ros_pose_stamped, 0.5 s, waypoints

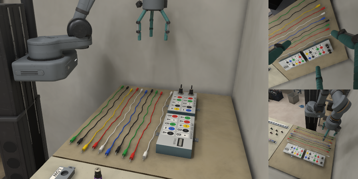R 527 166 1151, 0 0 -100, 0 100 0, 128. Base. Camera 437 -1005 1340, 0 93 -36, 100 0 1
pose: {position: {x: 0.5269, y: 0.1664, z: 1.1507}, orientation: {x: 0.000, y: -1.000, z: -0.001, w: 0.001}}
gripper: {position: 0.1280}
base: {forward: 0.0000, left: 0.0000, turn_left: 0.000}

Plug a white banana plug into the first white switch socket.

pose: {position: {x: 0.5262, y: 0.1659, z: 1.1512}, orientation: {x: 0.000, y: -1.000, z: 0.000, w: 0.000}}
base: {forward: 0.0250, left: 0.0883, turn_left: -0.215}
